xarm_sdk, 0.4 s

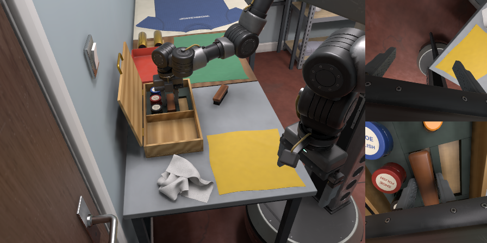R 504 -378 841, -1 0 -100, -93 37 1, 38. L 479 259 1036, 0 0 -100, 0 -100 0, 110. Camera 852 500 1553, -31 -69 -66, -89 46 -6
right.set_servo_cartesian([503.7, -378.4, 840.8, 179.6, -0.1, -111.4])
right.set_gripper_position(292)
left.set_servo_cartesian([479.0, 258.9, 1035.5, -180.0, 0.1, 0.0])
left.set_gripper_position(850)

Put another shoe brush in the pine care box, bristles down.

right.set_servo_cartesian([502.3, -378.0, 865.1, 185.8, -0.4, -111.5])
left.set_servo_cartesian([479.0, 258.9, 1035.6, -180.0, 0.1, 0.0])
